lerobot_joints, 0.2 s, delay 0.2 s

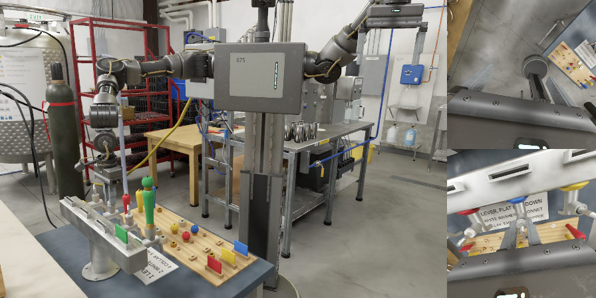R joints 85 42 -119 80 -58 2 -26, 542 -400 207, 0 0 -100, -43 -90 0, 21. L joints -29 147 38 90 -83 47 126, 493 397 671, 0 0 -100, 0 -100 0, 110. Torso joints 919. Base. Camera 1350 267 655, -92 -30 -26, -31 95 1
{"right_j1.pos": 85.3, "right_j2.pos": 42.1, "right_j3.pos": -118.9, "right_j4.pos": 79.8, "right_j5.pos": -58.0, "right_j6.pos": 1.9, "right_j7.pos": -25.5, "right_grip.pos": 19, "left_j1.pos": -28.8, "left_j2.pos": 146.5, "left_j3.pos": 38.0, "left_j4.pos": 89.9, "left_j5.pos": -83.1, "left_j6.pos": 47.0, "left_j7.pos": 126.0, "left_grip.pos": 100, "t1.pos": 919.1, "forward.pos": 0.0, "left.pos": 0.0, "turn_left.pos": 0.0}

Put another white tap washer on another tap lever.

{"right_j1.pos": 84.2, "right_j2.pos": 41.8, "right_j3.pos": -119.0, "right_j4.pos": 78.8, "right_j5.pos": -57.2, "right_j6.pos": 1.8, "right_j7.pos": -26.0, "right_grip.pos": 0, "left_j1.pos": -28.9, "left_j2.pos": 146.7, "left_j3.pos": 38.0, "left_j4.pos": 89.7, "left_j5.pos": -83.1, "left_j6.pos": 47.0, "left_j7.pos": 126.0, "left_grip.pos": 100, "t1.pos": 919.1, "forward.pos": 0.1, "left.pos": 0.0, "turn_left.pos": 0.0}
